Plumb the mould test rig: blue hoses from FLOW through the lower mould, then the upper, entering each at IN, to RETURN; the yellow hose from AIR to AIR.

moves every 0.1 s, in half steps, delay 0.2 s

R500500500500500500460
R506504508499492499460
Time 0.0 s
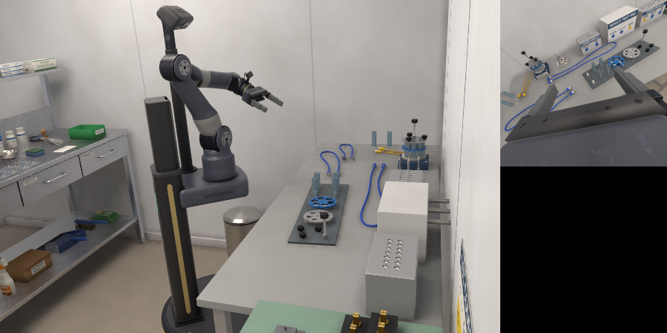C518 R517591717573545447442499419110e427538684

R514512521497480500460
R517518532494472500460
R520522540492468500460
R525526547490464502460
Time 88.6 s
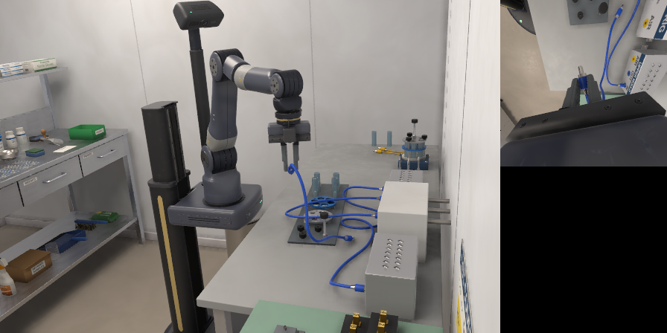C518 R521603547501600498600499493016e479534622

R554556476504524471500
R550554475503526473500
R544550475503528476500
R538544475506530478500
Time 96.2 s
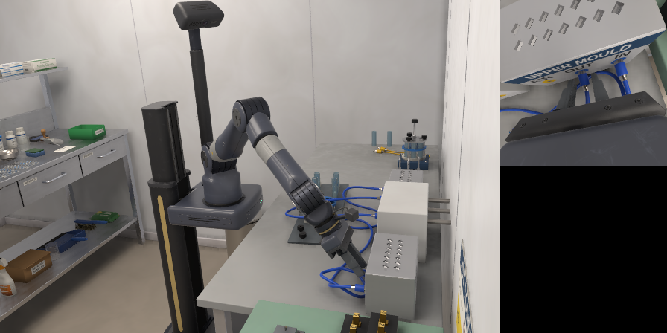C518 R558658508554582479464500407031e495568585

R484442529495472506500
R494452527492466506500
R500462530493464505500
R503468532496464504500
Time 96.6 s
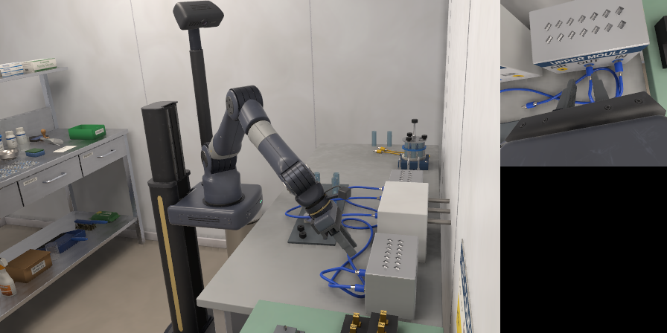C518 R554646513554583485480496402031e491560590

R503474535497464506500
R503482538497464506500
R502486540497464506500
R502490540499464504500
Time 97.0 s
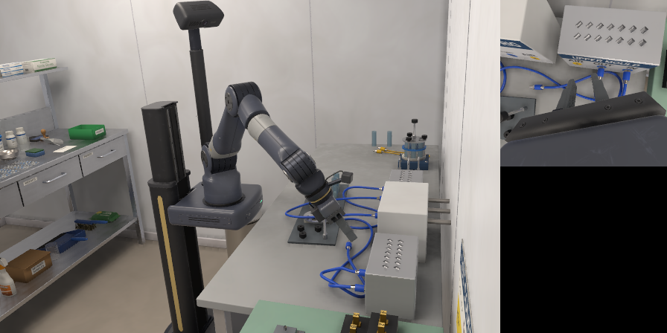C518 R555640520553584497507492401031e490557592

R502494542502464504500
R504498544502464504500
R504502544502464504500
R503506541503464503500
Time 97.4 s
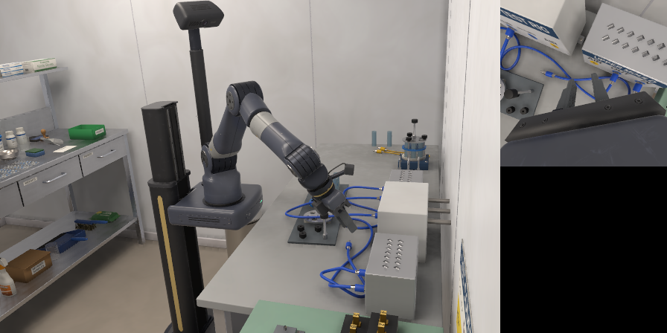C518 R556638529549586511534492406031e491557593

R502510537504464501500
R503514535504464501497
R502518534504464501500
R502522531506464503500
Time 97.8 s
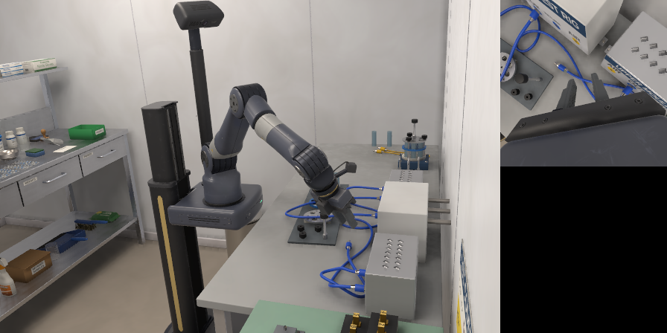C518 R557640537543587526559495419031e494559592

R501526528507464501500
R501530528508466500500
R500532527507466498500
R501532525508464497500
